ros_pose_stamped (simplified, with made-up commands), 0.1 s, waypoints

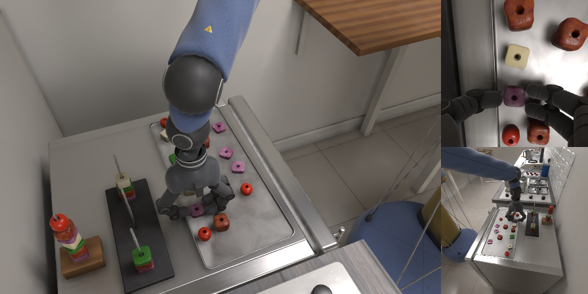R 896 -65 862, 0 0 -100, -100 -2 0, 32, tips 0 -28 158, 15 26 160, -15 27 160. Camera 971 361 1548, -20 -64 -74, -95 31 -1
pose: {position: {x: 0.8959, y: -0.0653, z: 0.8617}, orientation: {x: -0.714, y: 0.701, z: -0.001, w: 0.001}}
gripper: {position: 0.0323}
thumb: {thumb_x: 0.0000, thumb_y: -0.0284, thumb_z: 0.1582}
index: {index_x: 0.0152, index_y: 0.0263, index_z: 0.1604}
middle: {middle_x: -0.0152, middle_y: 0.0266, middle_z: 0.1603}

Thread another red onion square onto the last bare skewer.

pose: {position: {x: 0.8972, y: -0.0652, z: 0.8611}, orientation: {x: -0.713, y: 0.701, z: -0.001, w: 0.000}}
gripper: {position: 0.0329}
index: {index_x: 0.0152, index_y: 0.0257, index_z: 0.1604}
middle: {middle_x: -0.0152, middle_y: 0.0267, middle_z: 0.1602}
